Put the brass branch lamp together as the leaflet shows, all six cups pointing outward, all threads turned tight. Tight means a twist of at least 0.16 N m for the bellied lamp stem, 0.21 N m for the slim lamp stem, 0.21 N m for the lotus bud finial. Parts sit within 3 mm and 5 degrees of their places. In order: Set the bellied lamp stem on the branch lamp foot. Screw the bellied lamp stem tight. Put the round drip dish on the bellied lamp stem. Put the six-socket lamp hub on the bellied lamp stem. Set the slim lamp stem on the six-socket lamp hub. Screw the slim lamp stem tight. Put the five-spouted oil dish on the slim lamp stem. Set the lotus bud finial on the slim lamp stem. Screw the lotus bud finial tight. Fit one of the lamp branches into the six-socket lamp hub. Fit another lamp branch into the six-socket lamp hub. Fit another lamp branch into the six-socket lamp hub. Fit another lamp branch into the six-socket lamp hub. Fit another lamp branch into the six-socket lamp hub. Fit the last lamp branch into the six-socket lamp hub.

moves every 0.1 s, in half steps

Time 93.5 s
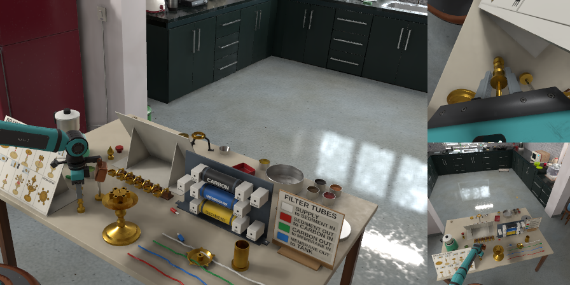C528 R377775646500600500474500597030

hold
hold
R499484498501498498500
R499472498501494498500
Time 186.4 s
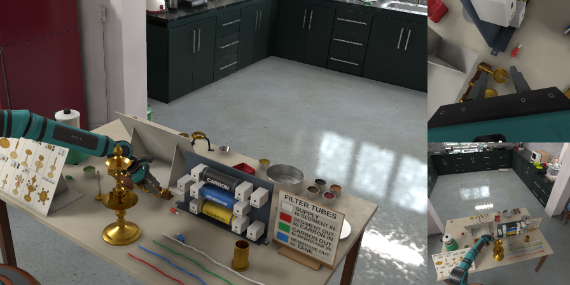C528 R453777663564577506504504400050

R500532498
R498528500
R498520500
hold
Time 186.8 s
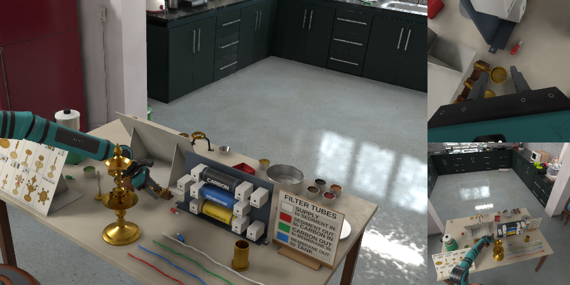C528 R454781663564577506504504400050

R498502500
R498498500500498500460
R498496500500498500460
R498498498500500500465
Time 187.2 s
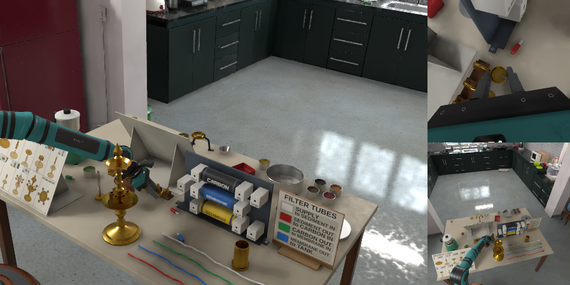C528 R454782663564577506504505400035

R498498500500500500500
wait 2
R498480498
R496464498
R492440494500504500500
